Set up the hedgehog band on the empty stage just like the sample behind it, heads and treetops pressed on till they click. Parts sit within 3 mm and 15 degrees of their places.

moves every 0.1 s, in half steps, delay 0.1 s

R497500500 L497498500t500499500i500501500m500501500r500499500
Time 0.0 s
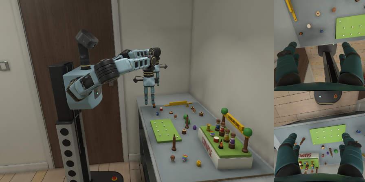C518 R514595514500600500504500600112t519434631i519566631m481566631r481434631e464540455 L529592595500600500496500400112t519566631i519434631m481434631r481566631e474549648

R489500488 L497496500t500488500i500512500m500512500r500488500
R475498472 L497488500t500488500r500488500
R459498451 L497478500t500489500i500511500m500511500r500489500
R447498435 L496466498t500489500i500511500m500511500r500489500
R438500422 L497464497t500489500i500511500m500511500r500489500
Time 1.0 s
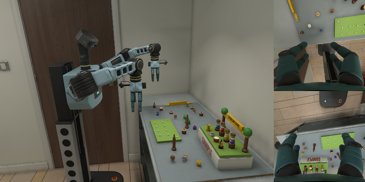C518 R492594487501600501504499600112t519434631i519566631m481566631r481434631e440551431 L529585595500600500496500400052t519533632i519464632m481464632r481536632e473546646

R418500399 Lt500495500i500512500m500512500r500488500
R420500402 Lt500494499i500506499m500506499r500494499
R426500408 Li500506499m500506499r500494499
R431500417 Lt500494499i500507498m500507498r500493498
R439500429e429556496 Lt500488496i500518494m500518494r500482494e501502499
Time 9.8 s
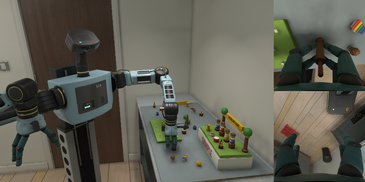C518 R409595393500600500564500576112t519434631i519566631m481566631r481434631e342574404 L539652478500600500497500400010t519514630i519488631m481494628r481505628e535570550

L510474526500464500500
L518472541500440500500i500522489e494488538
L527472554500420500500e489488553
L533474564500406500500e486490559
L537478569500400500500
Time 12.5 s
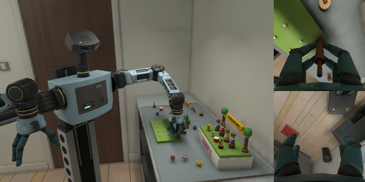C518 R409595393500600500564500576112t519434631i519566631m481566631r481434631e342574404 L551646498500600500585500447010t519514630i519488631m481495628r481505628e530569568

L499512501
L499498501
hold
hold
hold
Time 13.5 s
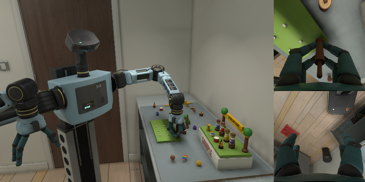C518 R409594393500600500564500576112t519434631i519566631m481566631r481434631e342574404 L550647498500600500585500447010t519514630i519488631m481495628r481505628e530569568

L496504504500526500500
L496504504500530500500
L497502506500530500500
L497502506499532501500
L497502506499530501500
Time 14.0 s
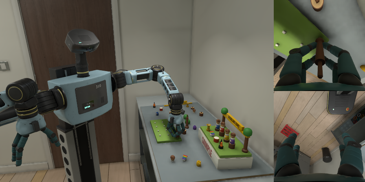C518 R409595393500600500564500576112t519434631i519566631m481566631r481434631e342574404 L550647499500600501571500429010t519514630i519488631m481495628r481505628e530569569

L494502505499530501500
L494502505500532500500
L496502504500532500500
L497502506500532500500
L497502506500530500500
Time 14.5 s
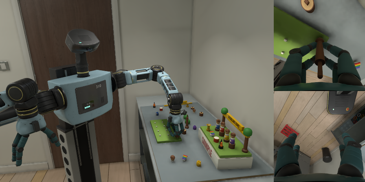C518 R409595393500600500564500576112t519434631i519566631m481566631r481434631e342574404 L549647500500600501552500415010t519514630i519488631m481495628r481505628e530570570

L497502506499530501500
L497502506499530501500
L497502506499532501500
L497502506500532500500
L497502506500532500500
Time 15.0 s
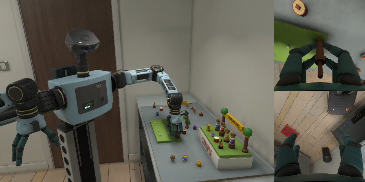C518 R409595393500600500564500576112t519434631i519566631m481566631r481434631e342574404 L549647501500600500532500405010t519514630i519488631m481495628r481505628e529570571

L497500506500530500500
L498500507500530500500
L498502507500530500500
L498504507500530500500
L498504504500530500500
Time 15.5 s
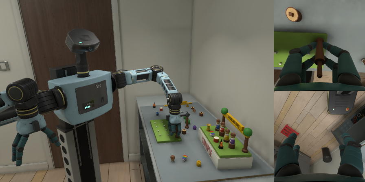C518 R409594393500600500564500576112t519434631i519566631m481566631r481434631e342574404 L549648502500600501509501400010t519514630i519488631m481495628r481505628e529571572

L498504504500532500500
L499500501500498500500
hold
hold
hold
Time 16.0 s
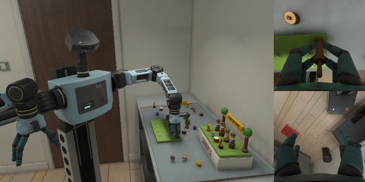C518 R409595393500600500564500576112t519434631i519566631m481566631r481434631e342574404 L548648502500600501505501400010t519514630i519488631m481495628r481505628e529571572

hold
hold
L500502500500492500500
L499506499500484500500
L499508499497482500500
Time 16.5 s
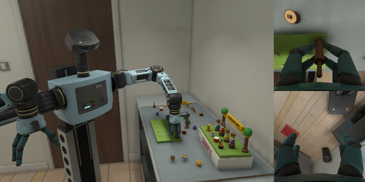C518 R409594393500600500564500576112t519434631i519566631m481566631r481434631e342574404 L548648502500600501510501400010t519514630i519488631m481495628r481505628e529571572

hold
hold
L499500501500500500500
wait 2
Lt500492497i500514494m500509496r500491496
Lt500499499i500502499m500502499r500498499
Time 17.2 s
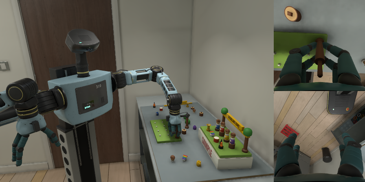C518 R409594393500600500564500576112t519434631i519566631m481566631r481434631e342574404 L549648501500600500514500401012t519515630i519487631m481494628r481506628e529571572

Lt500502500i500498500m500498500r500502500
Lt500503500i500496500m500496500r500504500
Lt500508500i500492500m500490501r500510501
Lt500513501i500487500m500484502r500516502
Lt500509501i500490500m500485502r500515502
Lm500489501r500511501
Lm500494501r500506501
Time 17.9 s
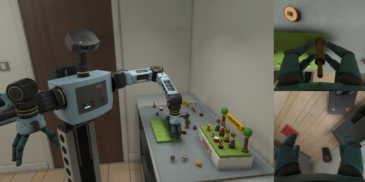C518 R409594393500600500564500576112t519434631i519566631m481566631r481434631e342574404 L548649501500600500514500401035t519527631i519475631m481480630r481520630e529571572

hold
hold
L499498501m500499500r500501500
L499492501m500499500r500501500
L499482501
L499468501
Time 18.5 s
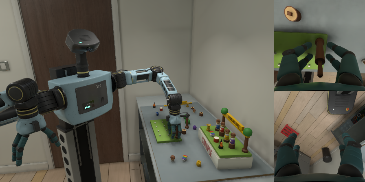C518 R409594393500600500564500576112t519434631i519566631m481566631r481434631e342574404 L548648501500600500514500401038t519527631i519473631m481473631r481527631e529571572

L499446501
L499424501
L498404504
L498398515501498501500
L495402539501496504500
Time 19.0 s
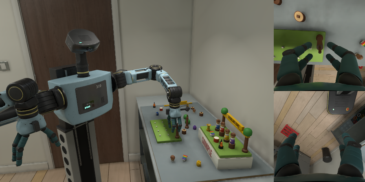C518 R409595393500600500564500576112t519434631i519566631m481566631r481434631e342574404 L548636502500600500514499401038t519527631i519473631m481473631r481527631e527569575

L492420569500492506500
L490450603500488508500
L488482630499486511500
L485510648499484514500
L483526658498482515500e395552589
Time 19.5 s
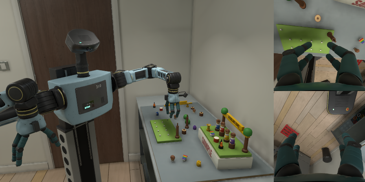C518 R409595393500600500564500576112t519434631i519566631m481566631r481434631e342574404 L547621517497600498520499402038t519527631i519473631m481473631r481527631e518571588

L483534661498482515500e390554578
L483536661498482513500e388552563
L480536660498482513500e391542549
L480536660498482513500e400518539
L482536662498482513500e408498532
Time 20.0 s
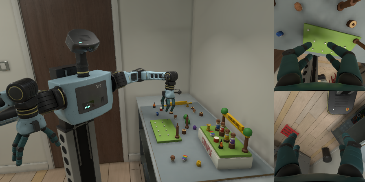C518 R409594393500600500564500576112t519434631i519566631m481566631r481434631e342574404 L544628554486599493535499406038t519527631i519473631m481473631r481527631e490582606

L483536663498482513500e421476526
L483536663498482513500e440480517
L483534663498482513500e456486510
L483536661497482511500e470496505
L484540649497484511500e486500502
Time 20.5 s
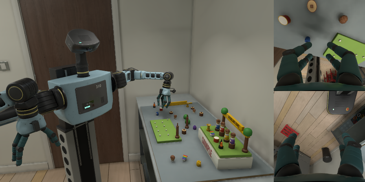C518 R409594393500600500564500576112t519434631i519566631m481566631r481434631e342574404 L541636589478597487547499412038t519527631i519473631m481473631r481527631e477580610

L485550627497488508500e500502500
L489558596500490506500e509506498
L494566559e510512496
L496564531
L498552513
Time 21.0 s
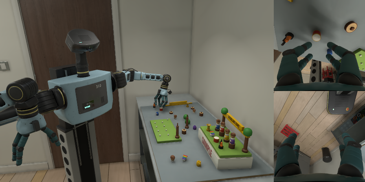C518 R409594393500600500564500576112t519434631i519566631m481566631r481434631e342574404 L539647611474595482554499416038t519527631i519473631m481473631r481527631e479582610

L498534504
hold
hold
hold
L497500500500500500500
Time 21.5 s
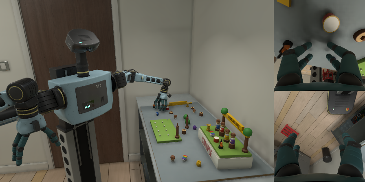C518 R409594393500600500564500576112t519434631i519566631m481566631r481434631e342574404 L538653612474595483554500416038t519527631i519473631m481473631r481527631e479582609

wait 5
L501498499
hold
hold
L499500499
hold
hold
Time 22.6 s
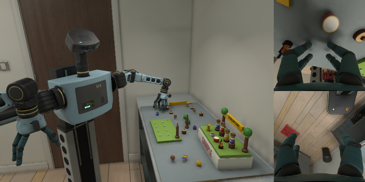C518 R409594393500600500564500576112t519434631i519566631m481566631r481434631e342574404 L539653611474595483554500416038t519527631i519473631m481473631r481527631e480582609

hold
L500490500
L503480500500498500500
L517468504500492500500
L534462507500486500500
L555470513500480500500
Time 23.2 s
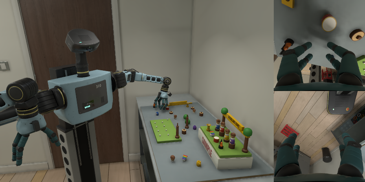C518 R409594393500600500564500576112t519434631i519566631m481566631r481434631e342574404 L541649612475595482557500418038t519527631i519473631m481473631r481527631e481581609

L566488513500476500500
L559512512500480500500
L542530508501486499500
L522534504501492499500e529510487
L508528503
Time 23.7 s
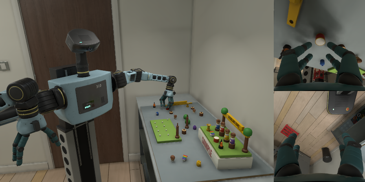C518 R409594393500600500564500576112t519434631i519566631m481566631r481434631e342574404 L552651614477595479568500426038t519527631i519473631m481473631r481527631e493581605

L501516501
hold
hold
hold
hold
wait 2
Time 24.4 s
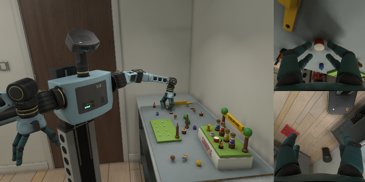C518 R409594393500600500564500576112t519434631i519566631m481566631r481434631e342574404 L552653614477595479568500427038t519527631i519473631m481473631r481527631e494582605

Lt500488500i500511500m500512500r500488500
L497500500
Lt500492500i500508500m500508500r500492500
Lt500496498i500507498m500506498r500494498
Lt500491496i500515494m500512495r500488495
Lt500486494i500523490m500519491r500481491
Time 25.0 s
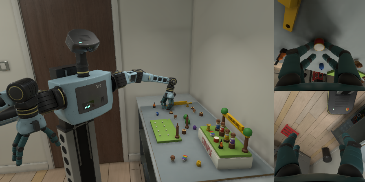C518 R409594393500600500564500576112t519434631i519566631m481566631r481434631e342574404 L552653614477595479568500427022t519518631i519480631m481485630r481515630e494582605

L497496497500502500500
L495490491500506500500t500485494i500524490m500511495r500489495
L489482472500516500500
L482478447500530500500
L470478416500548500500e465500512
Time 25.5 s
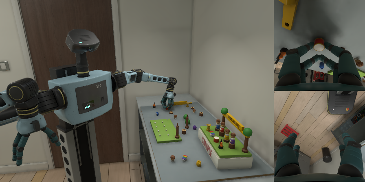C518 R409594393500600500564500576112t519434631i519566631m481566631r481434631e342574404 L552652613477595480565500424020t519517630i519481631m481494627r481506627e493581606

L460480390500564500500
L456482373500574500500
L452484366499580501500
L451486361497582503500e507492499
L452488360497582503500e522494494
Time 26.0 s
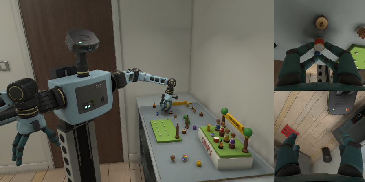C518 R409594393500600500564500576112t519434631i519566631m481566631r481434631e342574404 L543648587470595496518501402020t519517630i519481631m481494627r481506627e487579608

L455488360499582501500e537494488
L456488362499580501500e552496480
L458490360497580503500
L458490360497582503500
L459490362499582501500
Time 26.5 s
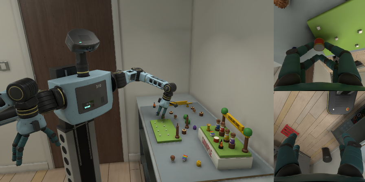C518 R409594393500600500564500576112t519434631i519566631m481566631r481434631e342574404 L533646558472595514459501409020t519517630i519481631m481494627r481506627e499577603

L459490362499582501500
L463494369499574501500
L468500386497564503500
L475508415497548503500
L483512448499532501500
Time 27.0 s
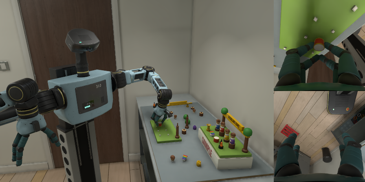C518 R409595393500600500564500576112t519434631i519566631m481566631r481434631e342574404 L526645531483595527417501444020t519517630i519481631m481494627r481506627e519573587

L492510473497516500500
L496506490
hold
hold
hold
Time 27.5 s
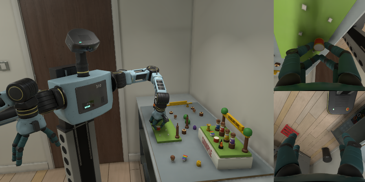C518 R409594393500600500564500576112t519434631i519566631m481566631r481434631e342574404 L525646526486595527412500453020t519517630i519481631m481494627r481506627e522573583

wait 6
L500500503
hold
hold
hold
hold
L499502501
L499504501
L499508501
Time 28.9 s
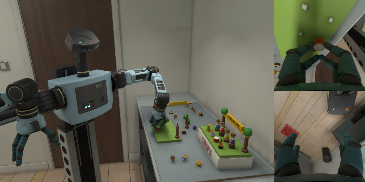C518 R409595393500600500564500576112t519434631i519566631m481566631r481434631e342574404 L525647526486595527412500453020t519517630i519481631m481494627r481506627e522573584

L499510501
L499510501
L499510501
L499498501t500486496i500525489
hold
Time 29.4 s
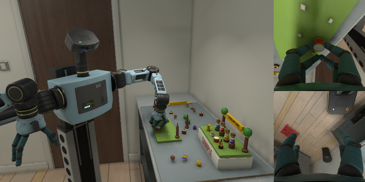C518 R409595393500600500564500576112t519434631i519566631m481566631r481434631e342574404 L524648526486595527412500453020t519517630i519481631m481494627r481506627e522573583

hold
hold
hold
hold
L499502501500496500500
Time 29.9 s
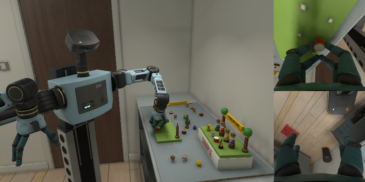C518 R409594393500600500564500576112t519434631i519566631m481566631r481434631e342574404 L524648526486595527412500453020t519518631i519482631m481494627r481506627e522573583

L499504501500488500500
L497504500500478500500
L497504500500472500500
L496502501500470500500
L496502501500468500500
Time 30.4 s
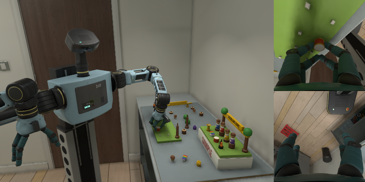C518 R409595393500600500564500576112t519434631i519566631m481566631r481434631e342574404 L524648525482595524420500441020t519518631i519482631m481494627r481506627e522574584

L496502501501468501500
L496502498501468501500
L496502498500470500500
L496500498500470500500
L497500500500470500500
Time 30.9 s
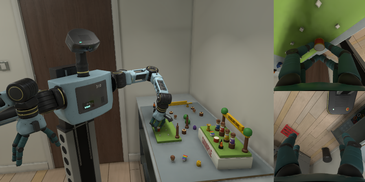C518 R409594393500600500564500576112t519434631i519566631m481566631r481434631e342574404 L523648525477595521434500425020t519518631i519482631m481494627r481506627e521574585

L497500500500468500500
L496502498500468500500
L496502498500470500500
L497504500500470500500t500489496i500519492m500505498r500495498
L497502500500470500500t500488496
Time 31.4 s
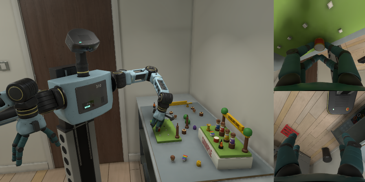C518 R409594393500600500564500576112t519434631i519566631m481566631r481434631e342574404 L523648524472595514455500411020t518518631i519482631m481494627r481506627e519574587

L499500501500502500500t500487495i500520492m500507497r500493497
L500498503500512500500
hold
hold
L499500501
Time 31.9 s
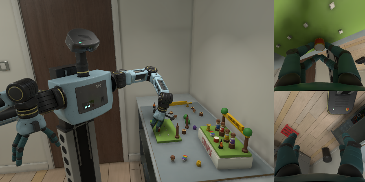C518 R409595393500600500564500576112t519434631i519566631m481566631r481434631e342574404 L523648524472595514454500411020t518518631i519482631m481494627r481506627e519574587

Lt501486495i500521491m500508496r500492496
L499502501500506500500t501484494i500523490m500510495r500490495
L500504503500516500500t500486495i500521491m500508496r500492496
L500508503500516500500t500485494i500523490m500510495r500490495
L500510503i500522490m500509495r500491495
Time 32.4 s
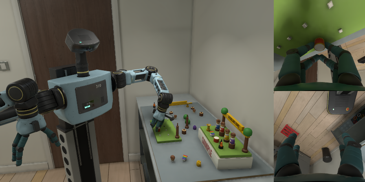C518 R409595393500600500564500576112t519434631i519566631m481566631r481434631e342574404 L523649524473595516448500414020t518518631i519482631m481494627r481506627e520574586

L499508501500504500500t500490497i500516494m500503499r500497499
Lt500493498i500512496m500499500r500501500
L499498501t500491497i500515494m500502499r500498499
hold
hold
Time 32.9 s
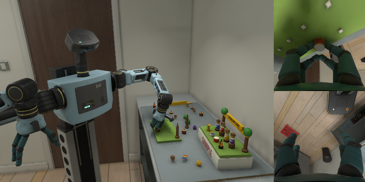C518 R409595393500600500564500576112t519434631i519566631m481566631r481434631e342574404 L523649524474595517447500415020t518518631i519481631m481493627r481507627e520574586

hold
L499500501
hold
Lt500495499i500508498m500501500r500499500
Lt500501500i500501500m500499500r500501500
Lt500502500i500498500m500498500r500502500
Lt500504500i500496500m500496500r500504500
Lt500510500i500490500m500486502r500514502
L499498501i500490500m500484503r500516503
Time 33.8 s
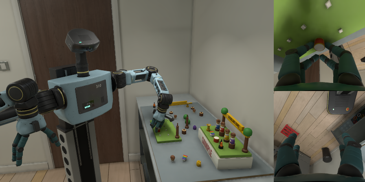C518 R409594393500600500564500576112t519434631i519566631m481566631r481434631e342574404 L523650524474595517447500415026t518521631i519479631m481491628r481509628e520574586

Lt500505500i500496500m500486503r500514503
Lm500491502r500509502
Lt500499500i500501500m500495501r500505501
Lm500497500r500503500
Lr500502500
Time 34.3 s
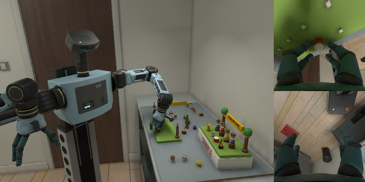C518 R409594393500600500564500576112t519434631i519566631m481566631r481434631e342574404 L523649524474595517447500415040t518528631i519472631m481473631r481527631e520574586

L500498500
L500492500m500499500
L499482501
L502468509499500499500
L506452522499498499500
L517448546497494494500
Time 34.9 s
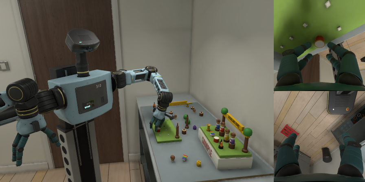C518 R409595393500600500564500576112t519434631i519566631m481566631r481434631e342574404 L524644525474595516447500415040t518528631i519472631m481472631r481528631e518574588

L530456578496490493500
L543474607495486488500
L551492632494482487500
L558506645494480484500e389510565
L560512650494480484500e397514550
